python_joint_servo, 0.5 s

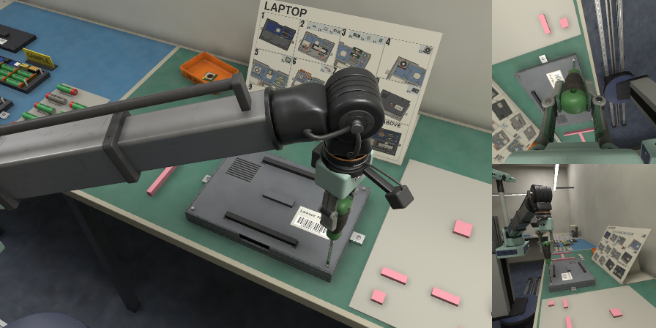R joints 65 103 188 188 0 -103 -140, 389 -739 204, 0 0 -100, -96 27 0, 31. Torso joints 577. Base. Camera -59 -847 820, 58 35 -74, 46 -88 -6
arm.servo_j([1.141, 1.799, 0.188, 0.188, 0.000, -1.802, -2.438])
arm.gripper.move(0.031)
torso.move(0.577)
base.move(0.000, 0.000, 0.000)

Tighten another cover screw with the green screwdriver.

arm.servo_j([1.142, 1.794, 0.185, 0.185, -0.002, -1.794, -1.529])
arm.gripper.move(0.022)
